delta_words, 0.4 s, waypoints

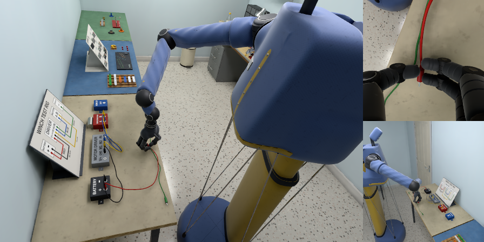R -65 985 908, -5 100 4, -77 -1 -64, 2, tips 0 -18 159, 15 5 160, -15 8 161. Base. Camera 1017, 9 64 76, 99 -13 0

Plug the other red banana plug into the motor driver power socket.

R left 1 up 25 tipnear 2 cw 1 close 2t500510495i500493496m500491495 B500500500
